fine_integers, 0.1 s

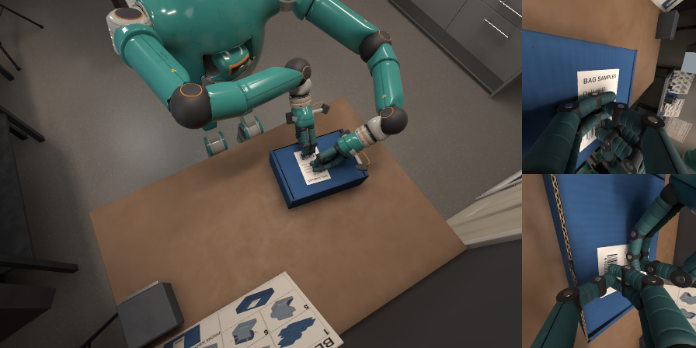R 499 85 85, 58 -9 -81, 80 -12 58, 0, tips 0 1 142, 12 7 146, -12 8 147. L 559 81 93, -12 -76 -64, -10 -63 77, 0, tips 0 -1 139, 12 1 142, -12 1 143. Base. Camera 780 -229 808, -35 20 -92, 47 89 1
49945,8479,8547,19826,17078,5503,0,0,73,14175,1151,651,14618,-1152,764,14729,55929,8075,9321,22615,-1826,-803,0,0,-70,13904,1152,114,14233,-1151,57,14325,0,0,0

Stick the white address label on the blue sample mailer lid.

50020,8415,8788,19898,17218,5424,60,0,-387,14372,1152,647,14564,-1152,379,14563,55918,8286,9816,22656,-1795,-905,0,0,187,13853,1151,-484,14432,-1152,-341,14473,5,-6,-5
